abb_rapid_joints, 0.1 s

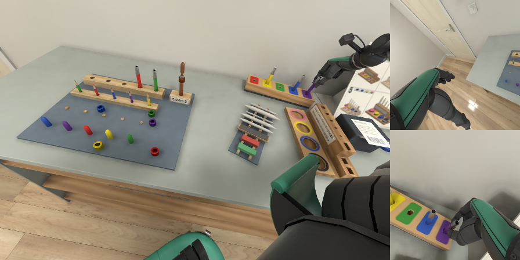R joints 123 101 -99 56 87 -58 5, 359 -817 909, 13 10 -99, 65 -76 1, 7, tips 15 30 124, 16 60 126, 6 45 63, -10 43 56, -22 42 51. L joints 146 48 -76 81 83 -115 45, 484 287 1290, 0 0 -100, -95 -30 0, 96, tips 15 12 123, 21 -106 124, 4 -106 125, -13 -107 122, -28 -104 102. Torso joints 171. Base. Head -32 39. Camera 165 -46 1209, 50 -42 -76, -52 -84 12
T_ROB_R: MoveAbsJ [122.8,101.5,-99.4,56.1,87.0,-58.3,5.5], vmax, fine, tool0;
T_ROB_R: g_MoveTo 7.0;
T_ROB_R: Set_thumb [14.7,30.3,124.5];
T_ROB_R: Set_index [15.8,59.6,126.2];
T_ROB_R: Set_middle [6.5,44.9,63.0];
T_ROB_R: Set_ring [-10.0,42.9,55.9];
T_ROB_R: Set_little [-21.9,42.3,51.0];
T_ROB_L: MoveAbsJ [145.9,48.0,-76.2,81.3,82.6,-115.5,44.6], vmax, fine, tool0;
T_ROB_L: g_MoveTo 96.0;
T_ROB_L: Set_thumb [15.1,12.0,123.1];
T_ROB_L: Set_index [21.1,-105.7,124.2];
T_ROB_L: Set_middle [4.0,-106.2,125.3];
T_ROB_L: Set_ring [-12.5,-106.9,121.5];
T_ROB_L: Set_little [-28.1,-104.4,102.2];
Set_torso [171.0];
Set_base [0.0,0.0,0.0];
Set_head [-32.4,39.1];

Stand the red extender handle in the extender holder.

T_ROB_R: MoveAbsJ [124.4,101.4,-93.9,60.2,82.7,-64.6,6.9], vmax, fine, tool0;
T_ROB_R: g_MoveTo 17.3;
T_ROB_R: Set_thumb [14.8,23.7,124.5];
T_ROB_R: Set_index [14.8,68.2,125.1];
T_ROB_R: Set_middle [6.5,44.4,67.1];
T_ROB_R: Set_ring [-10.0,41.3,60.0];
T_ROB_R: Set_little [-21.9,41.7,54.6];
T_ROB_L: MoveAbsJ [145.8,48.1,-76.2,81.3,82.6,-115.4,44.6], vmax, fine, tool0;
Set_base [-0.1,-0.1,0.0];
Set_head [-32.4,39.0];
